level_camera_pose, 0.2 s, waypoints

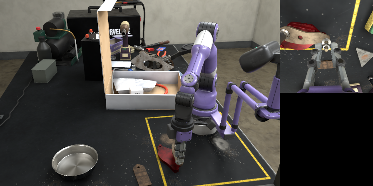R 125 584 654, 0 100 0, 21 0 -98, 17. Camera 658, 0 48 88, 100 0 0
R531646413500600500521500402017

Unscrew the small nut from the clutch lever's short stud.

R531646413500600500440500420021
